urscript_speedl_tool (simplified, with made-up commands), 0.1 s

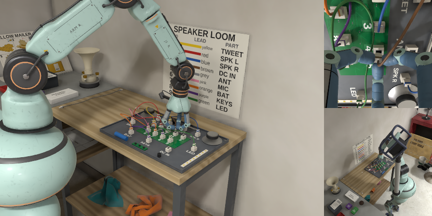R 68 563 1116, -5 100 6, 95 3 31, 6, tips 0 -13 133, 9 9 134, -6 3 130. Base. Camera 603, 1 39 92, 100 -2 0

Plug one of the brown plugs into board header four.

speedl(in_tool([0.007, 0.004, 0.005, -0.12, 0.08, -0.45]), a=5)
rq_move(255)
set_thumb([0.000, 0.000, 0.000])
set_index([0.000, 0.000, 0.000])
set_middle([0.000, 0.000, 0.000])
set_base([0.000, 0.000, 0.00])
